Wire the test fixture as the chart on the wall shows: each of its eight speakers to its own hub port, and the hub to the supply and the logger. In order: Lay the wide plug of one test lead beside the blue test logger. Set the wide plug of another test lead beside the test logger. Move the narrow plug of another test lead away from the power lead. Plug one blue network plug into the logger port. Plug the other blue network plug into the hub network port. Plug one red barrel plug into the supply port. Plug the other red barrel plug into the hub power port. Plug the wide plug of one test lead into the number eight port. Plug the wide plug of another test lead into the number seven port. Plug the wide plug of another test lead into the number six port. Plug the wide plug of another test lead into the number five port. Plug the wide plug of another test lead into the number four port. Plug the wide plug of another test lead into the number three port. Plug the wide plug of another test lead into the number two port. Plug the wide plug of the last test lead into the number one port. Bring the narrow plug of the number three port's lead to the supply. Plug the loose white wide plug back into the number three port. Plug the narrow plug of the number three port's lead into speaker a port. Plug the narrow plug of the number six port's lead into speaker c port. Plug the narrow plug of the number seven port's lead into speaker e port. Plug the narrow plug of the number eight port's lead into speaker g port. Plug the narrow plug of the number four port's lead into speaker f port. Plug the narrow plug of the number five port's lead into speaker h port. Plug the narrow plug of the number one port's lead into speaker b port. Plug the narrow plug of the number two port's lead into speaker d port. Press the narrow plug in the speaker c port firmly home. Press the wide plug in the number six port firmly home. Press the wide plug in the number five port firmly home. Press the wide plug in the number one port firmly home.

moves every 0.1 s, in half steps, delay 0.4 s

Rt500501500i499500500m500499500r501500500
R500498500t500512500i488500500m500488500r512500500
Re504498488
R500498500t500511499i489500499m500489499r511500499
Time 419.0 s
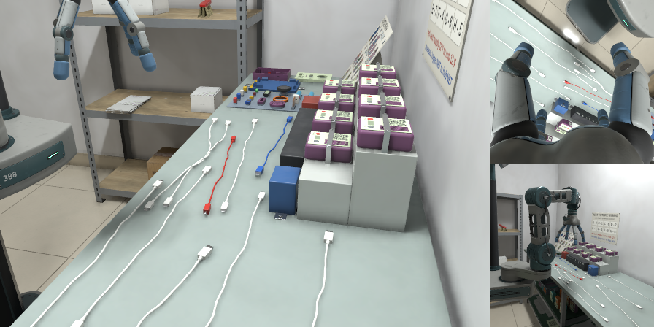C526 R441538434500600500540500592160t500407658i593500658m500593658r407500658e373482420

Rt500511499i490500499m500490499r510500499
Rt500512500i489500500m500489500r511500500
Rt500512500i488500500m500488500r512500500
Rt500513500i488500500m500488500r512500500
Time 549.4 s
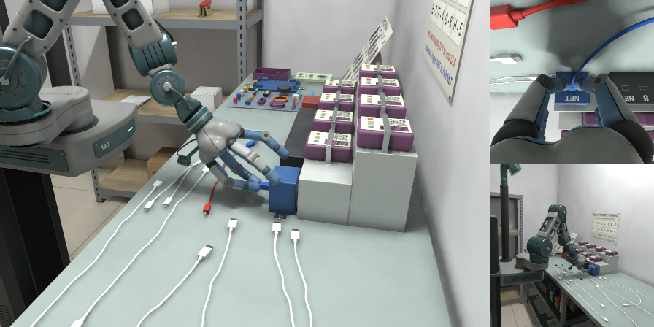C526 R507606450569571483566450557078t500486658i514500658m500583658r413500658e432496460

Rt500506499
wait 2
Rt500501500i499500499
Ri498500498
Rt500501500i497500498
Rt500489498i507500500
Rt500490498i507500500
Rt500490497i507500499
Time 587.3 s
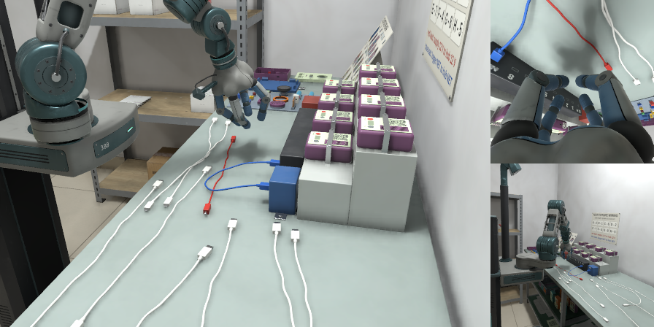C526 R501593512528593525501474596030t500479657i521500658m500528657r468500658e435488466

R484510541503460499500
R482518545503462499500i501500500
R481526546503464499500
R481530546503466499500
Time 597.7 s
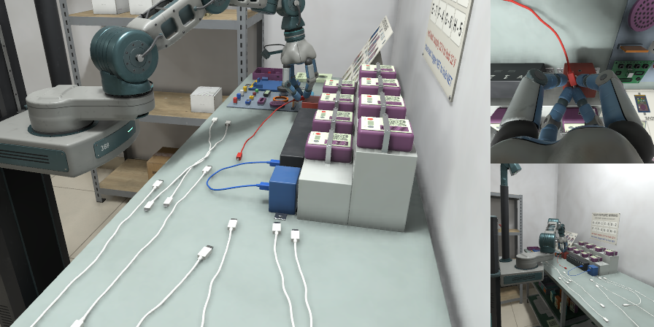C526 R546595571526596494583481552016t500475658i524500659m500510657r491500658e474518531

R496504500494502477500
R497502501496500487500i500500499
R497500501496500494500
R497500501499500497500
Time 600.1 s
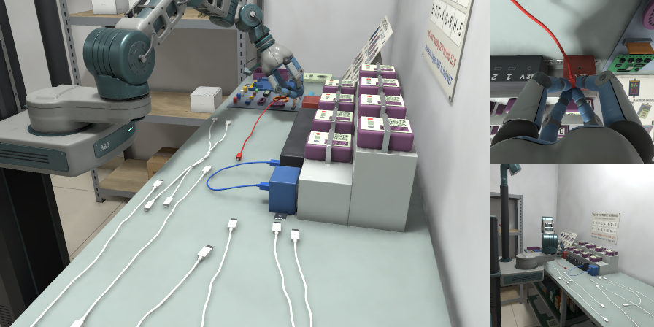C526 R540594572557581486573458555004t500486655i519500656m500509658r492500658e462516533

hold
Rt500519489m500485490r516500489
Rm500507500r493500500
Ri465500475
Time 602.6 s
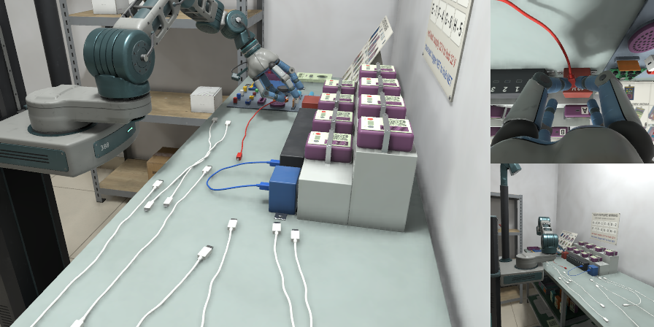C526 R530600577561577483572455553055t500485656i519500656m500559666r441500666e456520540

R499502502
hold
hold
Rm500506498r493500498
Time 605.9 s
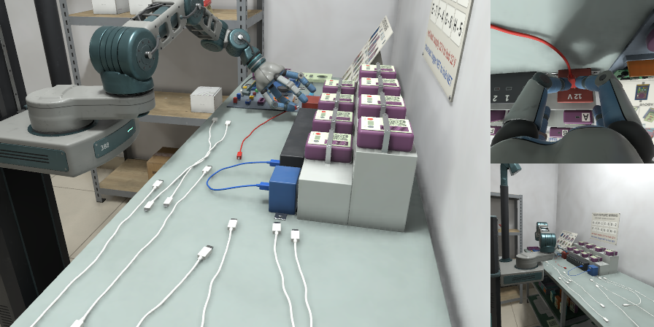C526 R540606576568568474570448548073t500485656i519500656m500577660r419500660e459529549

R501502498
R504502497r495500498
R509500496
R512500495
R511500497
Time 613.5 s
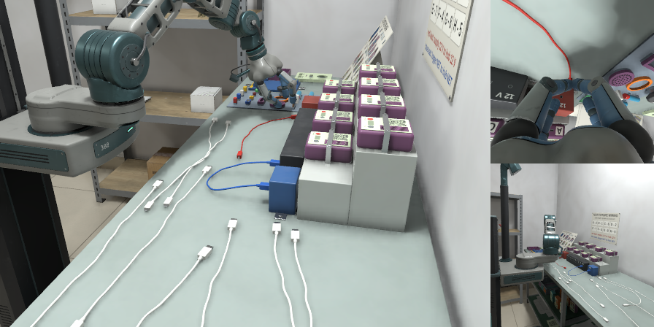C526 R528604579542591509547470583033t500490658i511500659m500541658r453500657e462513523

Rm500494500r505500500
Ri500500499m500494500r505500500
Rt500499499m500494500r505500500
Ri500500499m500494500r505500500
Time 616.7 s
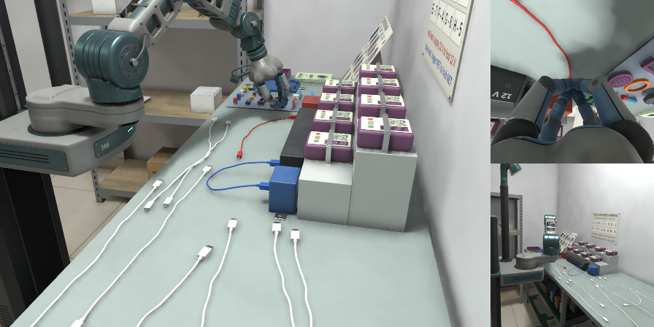C526 R528604579541591509546470584001t500489659i512500660m500510659r488500660e462513523

R505510498
R511520497m500493496
R513530496
R513534496i492500496r509500495
R512530499e511524505
R507524499t500504498e506522501
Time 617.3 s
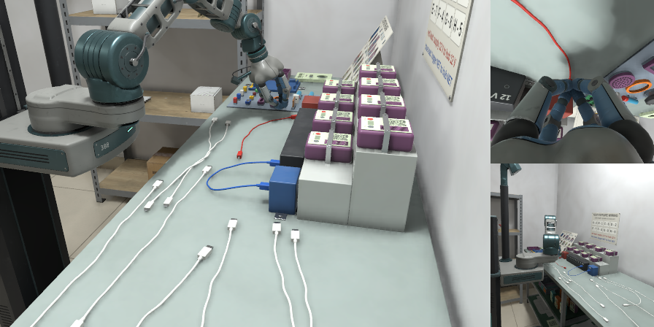C526 R529606579541591509546470584000t500490658i512500659m500509659r488500660e463514523

R504518497m500494496
R497512501r509500495
R490512502
R480512503t500506497i490500495m500489495r513500494
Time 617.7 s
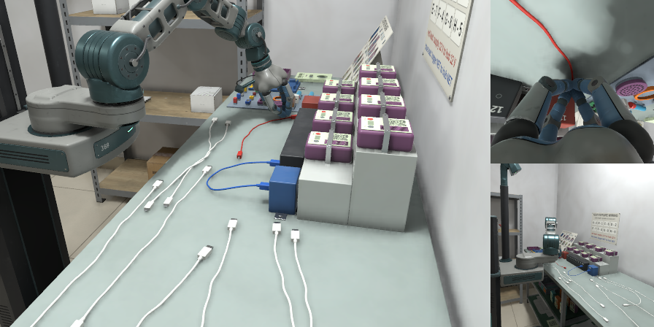C526 R531613578541591509546471584000t500490658i512500659m500509659r488500660e465519524

R470510505t500509495i486500492m500484492r518500491
R465510507i485500492m500483492r519500490
R461510509t500509495r519500490
R462508508m500483491r519500490
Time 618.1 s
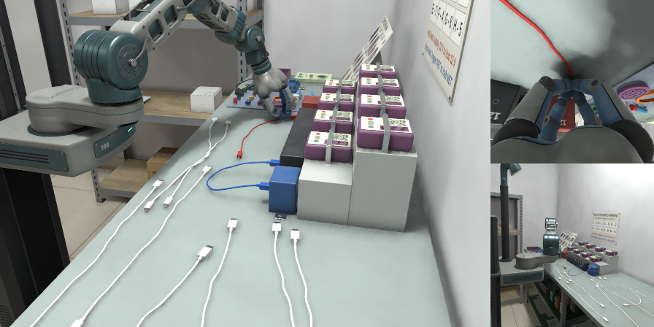C526 R530614578542590510546470584000t500490658i510500658m500509658r488500659e464519524

R465504507
R476494503i485500492
R488480501t500509495i484500492m500482491r520500490
R496462500
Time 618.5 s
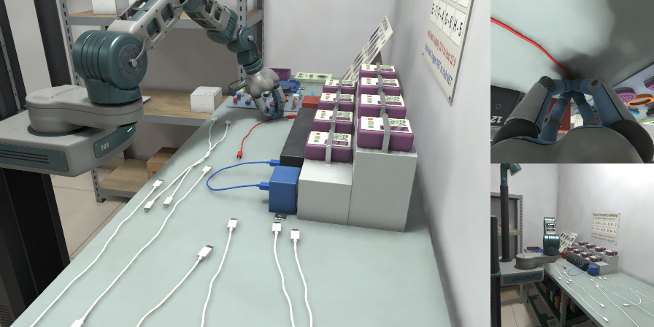C526 R523614580542590510545469584000t500491658i510500658m500509659r489500660e461517525

R497448501
R499450502
R500462500t500508496i485500492m500485491r517500490
R501480498t500504498i492500496m500493495r509500494
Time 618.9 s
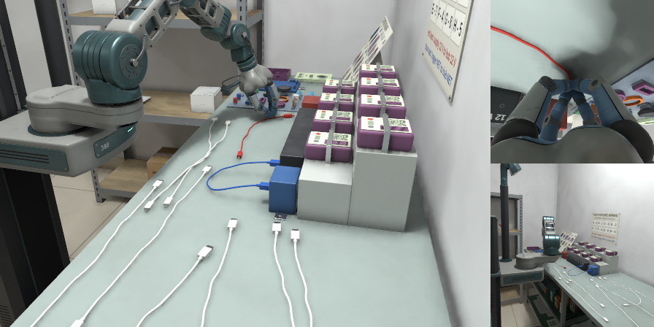C526 R520610581542590510545470584000t500491658i511500659m500509659r489500660e458514524

R500492500
R500498500t500504498i492500496
Rt500504498i492500496
Ri493500496m500493496r509500495
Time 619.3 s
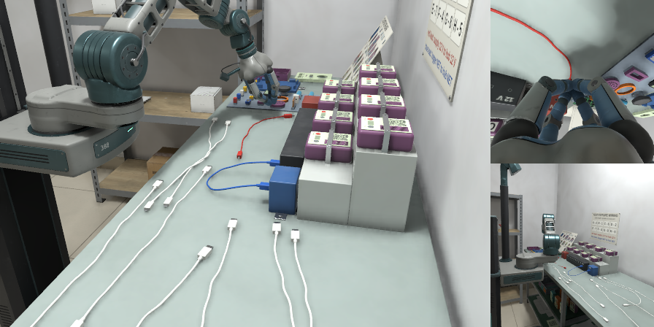C526 R520602581541590510545470584000t500490658i511500659m500509659r489500660e457510522

R506500501t500501498i495500496m500496497r506500496
R518498505t500495499i503500497m500504498r498500497
R530498507t500489500i510500499m500512499r490500498
R540496509t500489501i511500500m500513500r489500499
R537494510t500493500i508500500m500509500r492500500
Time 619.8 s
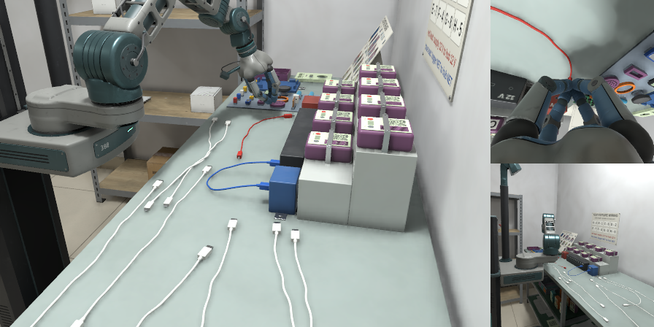C526 R520602581541591510545470584001t500490658i511500659m500510659r488500660e457510522

R529496508
R518498505i501500500m500501500
hold
Rt500501500i499500500
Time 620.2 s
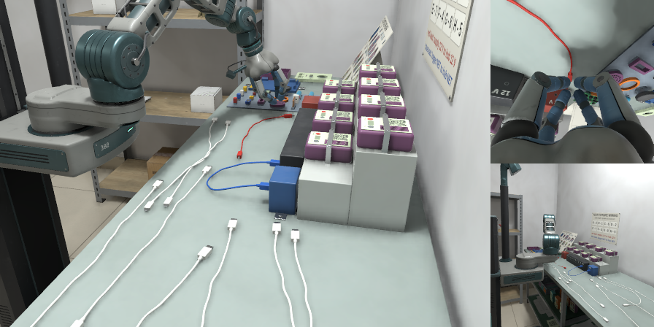C526 R527601582541591509546471584023t500479658i521500658m500521657r479500658e462513525

Rm500499500r501500500
hold
R503504499500502500500
R509508500498504499500
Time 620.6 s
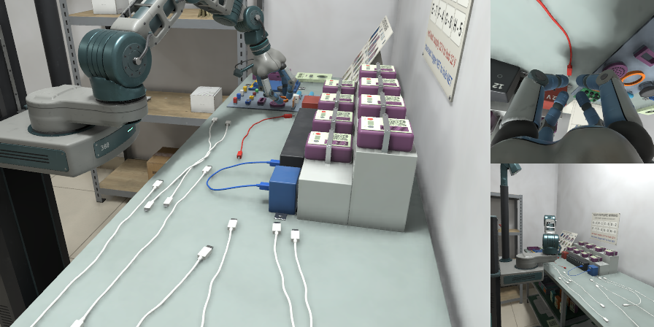C526 R530601583541591509546470584025t500478657i522500657m500523657r478500658e463513526

R518518500496508500500
R524528501494510499500
R522534500494510499500
R518534500495508497500
R510530498
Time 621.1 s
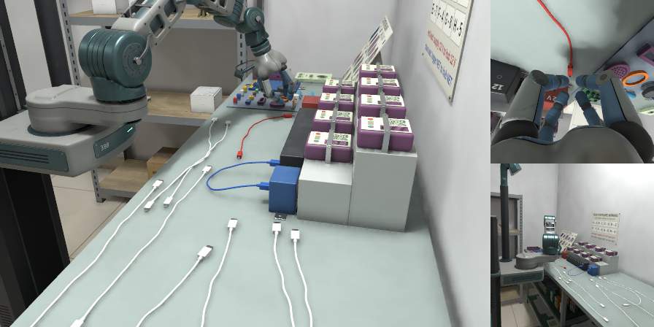C526 R532603583542591507548472583024t500479657i522500657m500522657r478500658e464515528

R503524499
R501514498
R500508500500500500500
hold
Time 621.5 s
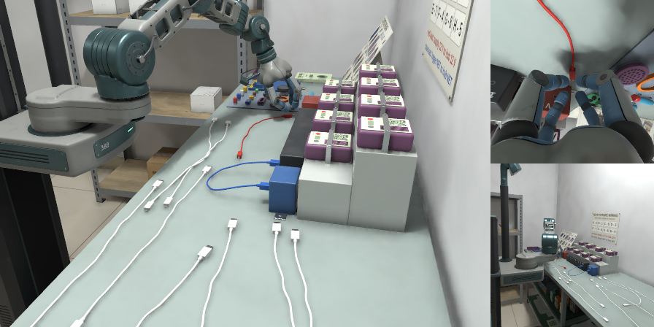C526 R536610583543590501552474581024t500479657i522500657m500522657r478500658e467521533

hold
Rt500501500i498500500m500498500r503500500
Rt500504500i495500500m500495500r505500500
Rr505500500
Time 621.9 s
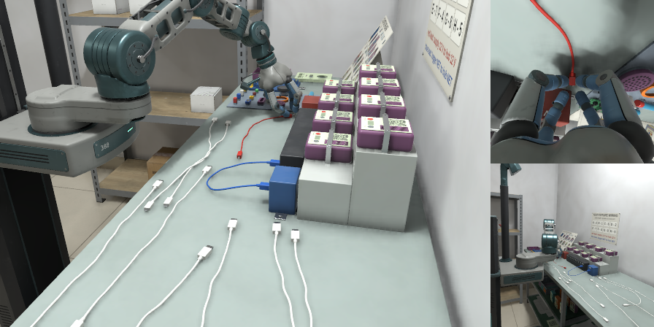C526 R536612583543590501552474581024t500479657i522500657m500522657r478500658e467522534

Rt500504500i495500500m500495500r505500500
Rt500504500i495500500m500495500r505500500
Rt500504500i495500500m500495500r505500500
Rt500504500i495500500m500495500r505500500
Ri495500500m500495500r505500500
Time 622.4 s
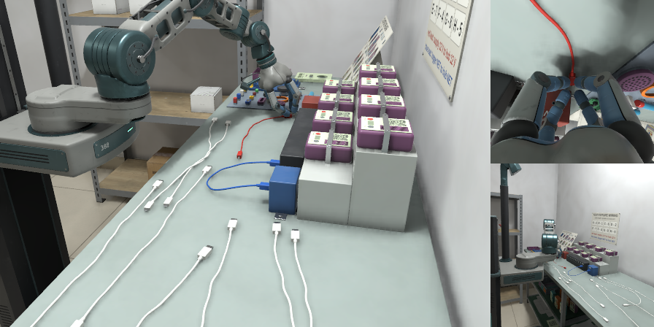C526 R536612583543590501552474581015t500483657i517500657m500517657r484500658e467522534

Rt500499500i499500500m500495500r506500500
Ri500500499m500494499r506500499
Rt500504498i495500497m500495497r505500497
Rt500507497i490500495m500491494r509500494
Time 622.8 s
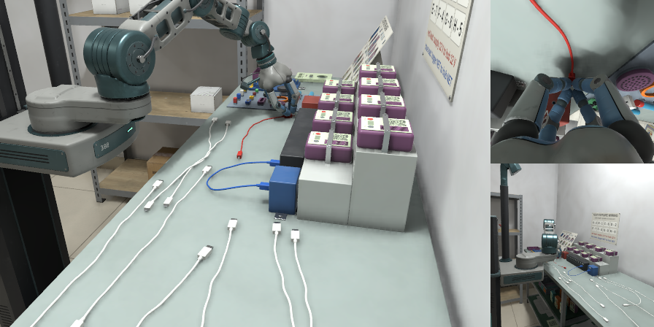C526 R536612583543590501552474581008t500486658i513500658m500512658r488500658e467522534

Rt500510496i486500493m500487492r513500492
Ri485500493r513500492
Rm500487493
hold
Rt500510495
hold
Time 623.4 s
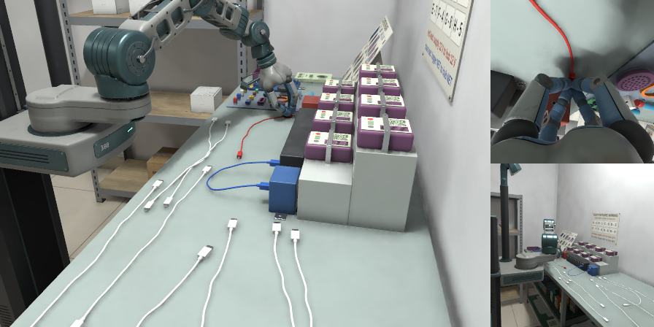C526 R536612583543590501552474581006t500486658i513500658m500510658r491500658e467522534

R501500498
R501496498
R500488500e496502494
R500480500
R501466498499502502500
R503452499500506504500
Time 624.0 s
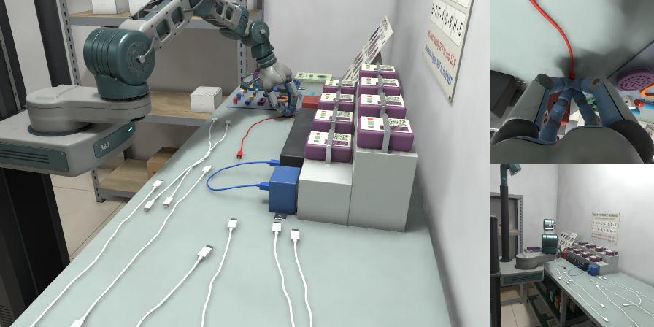C526 R536612583543590501552474581006t500486658i513500658m500510658r491500657e467522534

R504438497502512510500
R508430493502520514500
R513432488503524517500
R514442487503528520500
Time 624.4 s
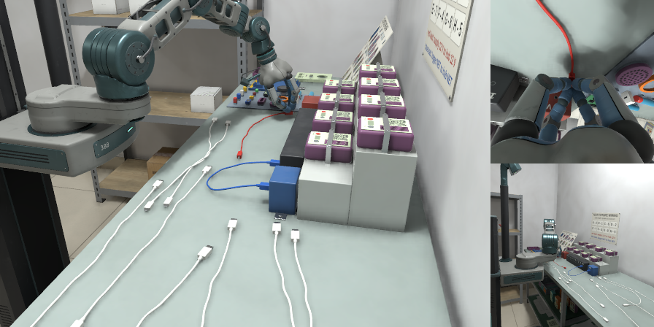C526 R536606583542591500554475581006t500486658i513500658m500510658r491500657e467519533

R514454482504530522500
R516468481505528521500
R521486481506524519500
R524502479506520514500
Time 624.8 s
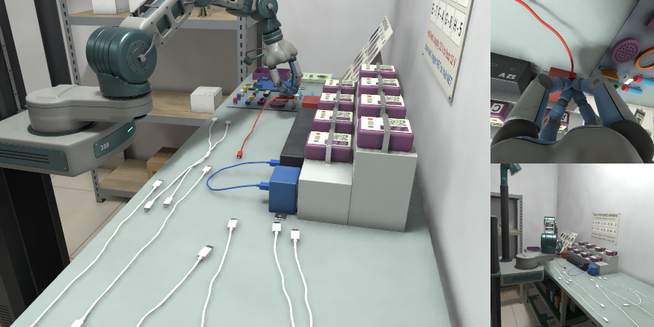C526 R537594581534594497565479573005t500486658i513500658m500510658r491500657e468516533

R528516481504514509500
R529524488502506505500
R522526493
R513524496500500500500
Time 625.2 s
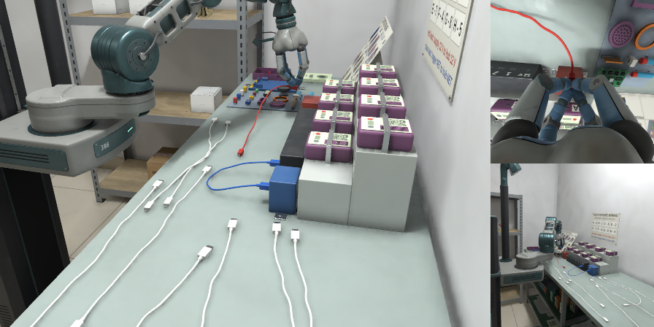C526 R540587578518598496581487558005t500486658i513500658m500510657r491500657e475517535

R508516497
R504512497
R500510500t500509496i486500493m500488494r512500494
R500506500t500506497i490500495m500492496r508500496
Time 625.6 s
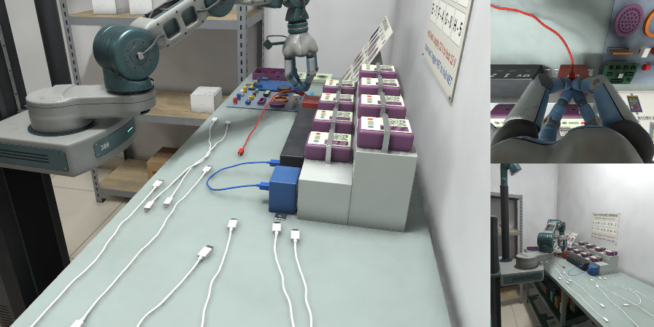C526 R546591575513599497585491552005t500486658i513500658m500510658r491500657e480523535

hold
Rt500507497i489500494m500490495r510500495
Rt500508496i487500493m500489494r511500494
Rt500509495i486500492m500488493r512500493
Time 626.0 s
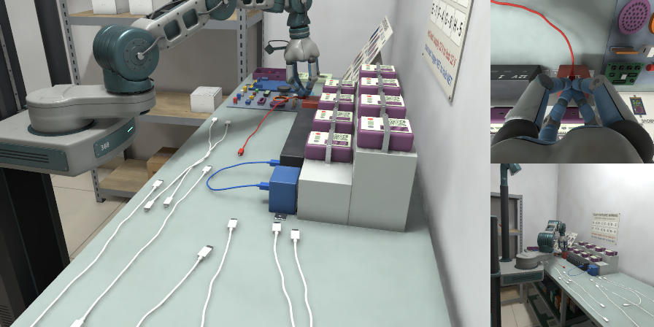C526 R547594574514599497585490552005t500486658i513500658m500510658r491500658e481524534

R500504500t500503498i495500497m500487493r513500493
Rt500497500i502500500
hold
Rt500497500i502500500
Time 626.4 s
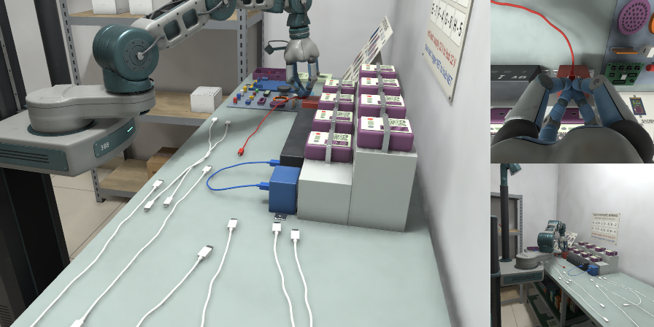C526 R547594574513599497585490552005t500486658i513500658m500510658r491500658e481524534

Rt500497500i502500500
Rt500497499i502500500
Rt500497499i502500500
Rt500497500i502500500
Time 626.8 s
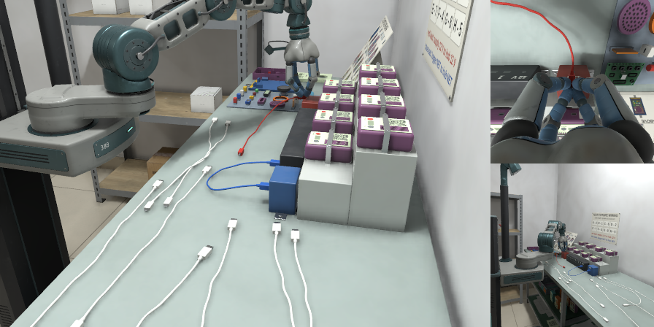C526 R547594574514599497585490552008t500483658i514500658m500510657r491500657e481524534

Rt500495501i502500500
Rt500495501i502500500
Rt500495501i502500500
Ri502500500
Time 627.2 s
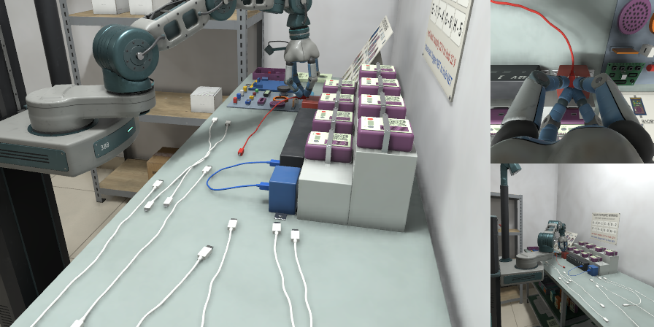C526 R547594574514599497585490552011t500480657i516500658m500510657r491500658e481524534

Rt500499500i502500500
Ri502500500
R500502500500500496500i502500500
R500502500498500490500i502500500
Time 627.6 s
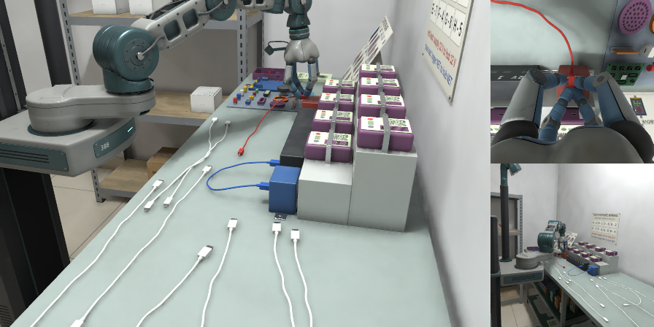C526 R547594574514599497585490552018t500473658i519500658m500510657r491500658e481524534

R496502500496500482500i502500500
R494504504493500474500i502500500e465486502
R492504503492500467500i502500500
R492504503491500464500i502500500
R491506500490502463500i502500500
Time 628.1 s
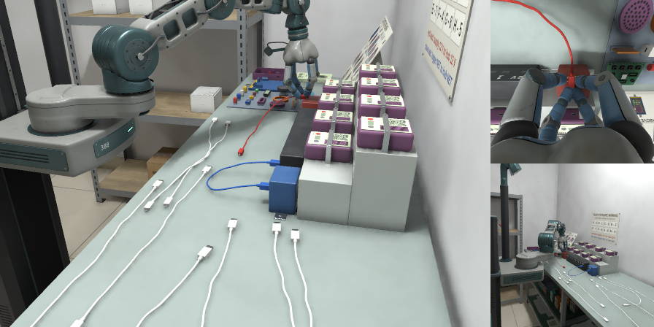C526 R547595574518598496584486552017t500474658i521500658m500510657r491500657e478522534

R493506501490502466500
R495504502491500473500
R496504500494500481500
R497502501497500489500
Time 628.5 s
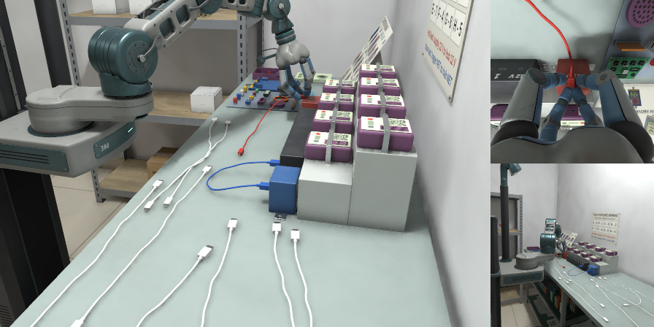C526 R546595575541591491579470553018t500474658i523500658m500510657r491500658e469520535

hold
hold
hold
Rt500506500i494500500m500495500r504500500
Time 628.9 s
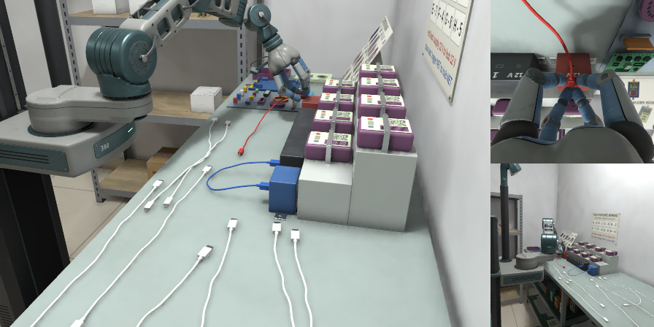C526 R545595575556582486573459555018t500474658i524500658m500510657r491500658e465520537

Rm500496500r503500500
Rt500506499i494500499m500496499
Rt500500499i494500499m500498498
Rt500506497i492500496m500489494r511500494
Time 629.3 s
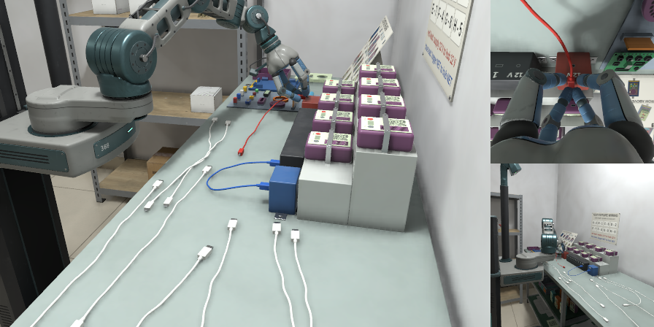C526 R545595575557581486572459555017t500474658i524500658m500510658r491500658e465520537

Rt500516493i478500488m500474484r525500484
Rt500524487i467500477m500462472r538500471
R498500499t500519490i472500482m500467477r533500477
R496500500t500520488i470500479m500465473r535500473
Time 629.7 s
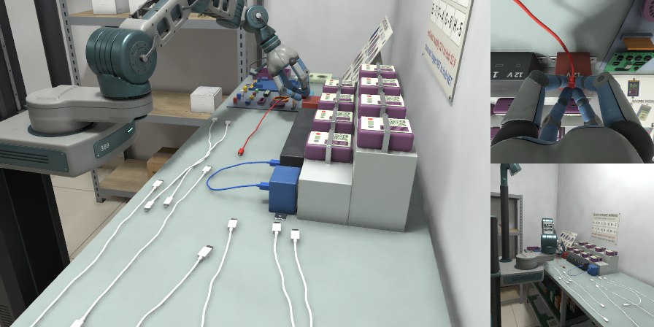C526 R545595575557581486572459555014t500478657i518500658m500511659r490500659e465520537

R490498502t500523487i467500477m500462470r538500470
R482494504t500518490i474500483m500468477r532500477
R479492505t500516491i475500484m500470479r530500479
R479492505
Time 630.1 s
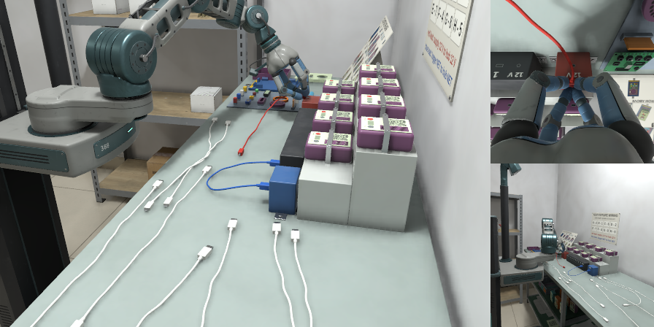C526 R545595575557581486572459555008t500482656i516500656m500509658r492500658e465520537

R482494504
R487496504
R493498501
hold
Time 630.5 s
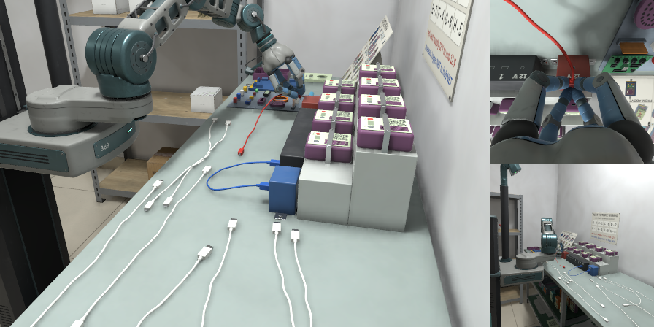C526 R541594576557581486572459555009t500481656i516500656m500509658r492500658e462518537

R498500499
hold
hold
Rt500516493m500494496r505500496
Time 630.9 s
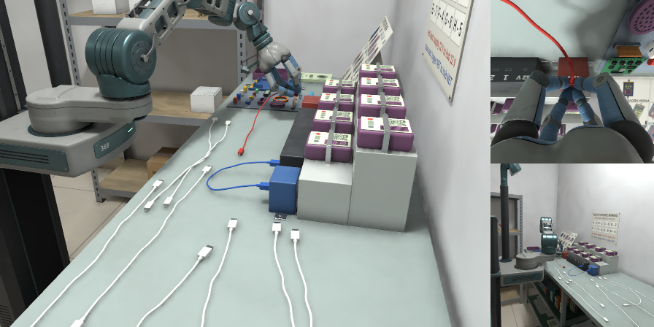C526 R539594576557581486572459555009t500481656i516500656m500509658r492500658e461518537

Rm500507500r493500500
hold
Rt500516492i476500485m500516506r484500506
Rt500517491m500516505r484500505
R500500500i477500486m500516505r484500505
Rm500517504r483500504
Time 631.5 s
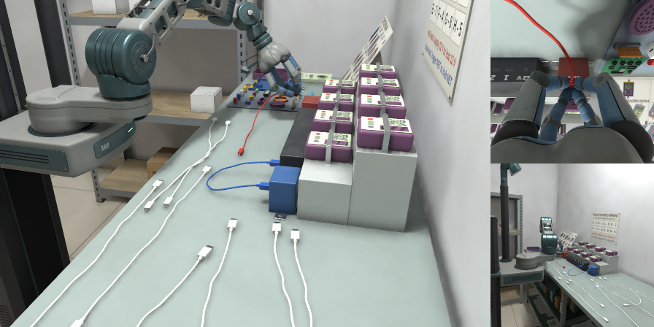C526 R539594576557581486572459555011t500481657i515500656m500511658r489500658e461518537

Rm500517503r483500503
Rm500517502r483500502
Rm500517501r483500501
Ri478500486m500517500r483500500
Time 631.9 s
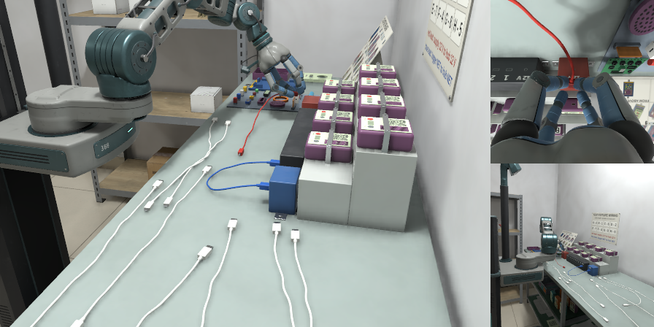C526 R539594576557581486572459555028t500481657i515500656m500528663r473500663e461518537

hold
hold
R493500501
R485502503
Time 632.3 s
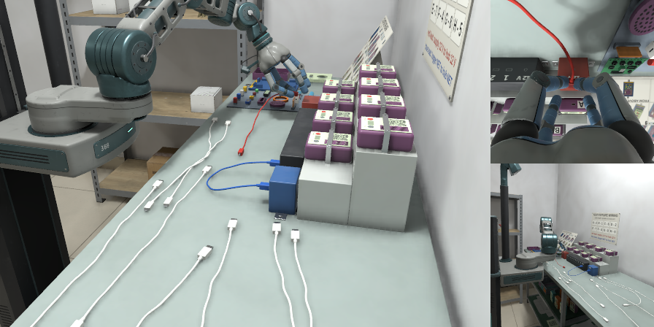C526 R539594576557581486572459555051t500481657i515500656m500551667r450500667e461518537

R476508508501502498500
R470514510500502496500
R468526510497502492500e478518513
R470536510497504489500e478526520
